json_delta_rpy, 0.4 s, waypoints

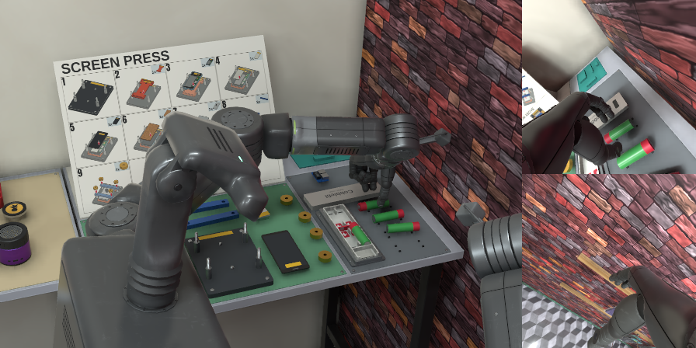R 538 -171 242, 0 0 -100, 100 0 0, 96, tips 15 -12 123, 21 106 124, 4 106 125, -13 107 122, -28 104 102. L 633 470 41, 0 0 -100, -5 -100 0, 42, tips 15 -18 124, 24 -76 125, 6 -76 125, -10 -41 66, -22 -39 60. Base. Camera -88 -788 1017, 29 78 -55, 94 -34 1

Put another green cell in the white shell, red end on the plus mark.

{"right": {"position": {"x": -0.6, "y": 0.0, "z": 0.2}}, "left": {"position": {"x": 0.4, "y": 1.4, "z": -1.5}, "rotation": {"roll": 0.1, "pitch": 0.0, "yaw": 0.6}, "thumb": {"thumb_x": -0.2, "thumb_y": 0.2, "thumb_z": 0.0}, "index": {"index_x": 0.1, "index_y": -0.5, "index_z": -0.2}, "middle": {"middle_x": 0.0, "middle_y": -0.4, "middle_z": 0.0}, "ring": {"ring_x": -0.1, "ring_y": 0.1, "ring_z": -0.8}, "little": {"little_x": 0.3, "little_y": 0.0, "little_z": -0.4}}, "base": {"forward": 0.1, "left": 0.0, "turn_left": 0.0}}
